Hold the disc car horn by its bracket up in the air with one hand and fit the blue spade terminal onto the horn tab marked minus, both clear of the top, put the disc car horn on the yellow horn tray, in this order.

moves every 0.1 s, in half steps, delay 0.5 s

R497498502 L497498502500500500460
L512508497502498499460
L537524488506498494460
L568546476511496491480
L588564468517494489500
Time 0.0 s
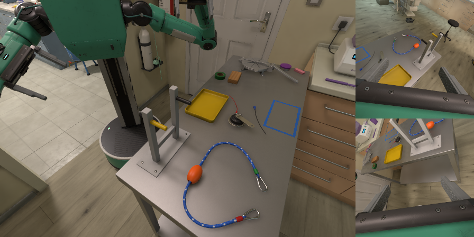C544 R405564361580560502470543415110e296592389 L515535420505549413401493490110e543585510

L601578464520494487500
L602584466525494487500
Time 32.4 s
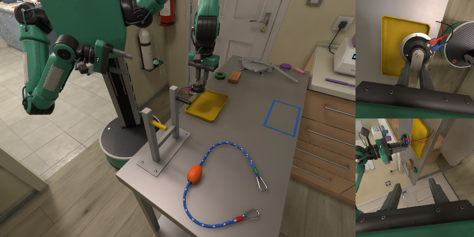C544 R450575408589541519460591492060e335617401 L525598404500600500415500552019e531488479

L497510502
L497504502
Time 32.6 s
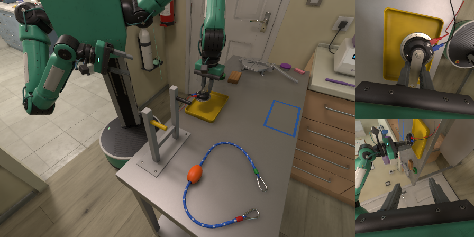C544 R451576408589541519460591492060e335617401 L532608405499600501415499552019e535494477

hold
hold
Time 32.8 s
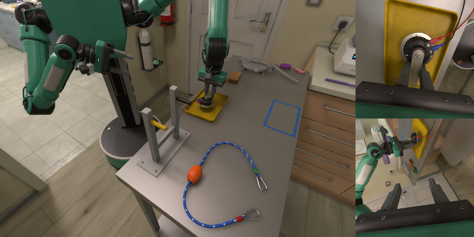C544 R451575408589541519460591492060e335617401 L535615405500600500415499552019e537498474

L499500503500500500525
hold
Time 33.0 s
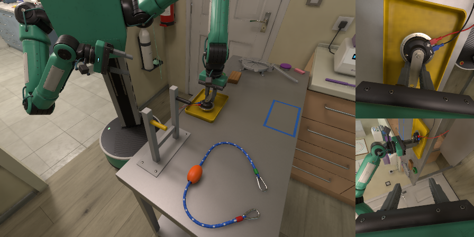C544 R450575408589541519460591492060e335617401 L536619405500600500415500552019e537500473

hold
hold
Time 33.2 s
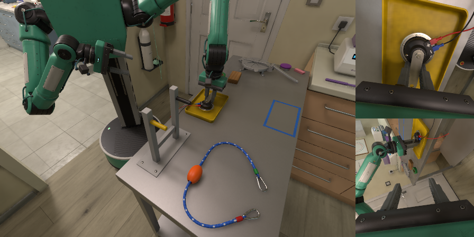C544 R450575408589541519460591492060e335617401 L535619405500600500415500552019e537500473

hold
hold
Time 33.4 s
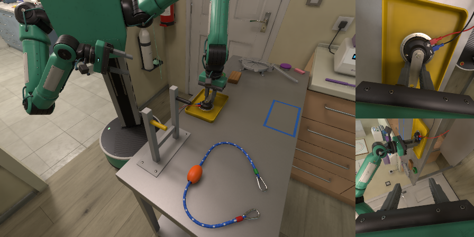C544 R450575408589541519460591492060e335617401 L535619405500600500415500552019e537500473

L497488502
L498468504
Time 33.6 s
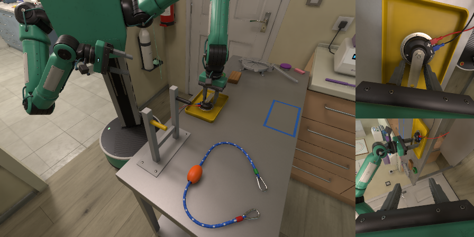C544 R450575408589541519460591492060e335617401 L536620405499600500415500552044e538500473

L499444506495500496525
L496420509487500487500
L492408510475500476500e454416543
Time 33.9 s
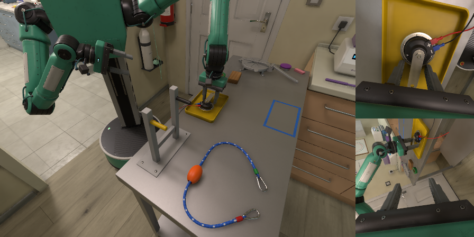C544 R450575408589541519460591492060e335617401 L536620405500600500415500552044e537500473

L488408508464500466500e424390529
L485414507458500460500e398382511
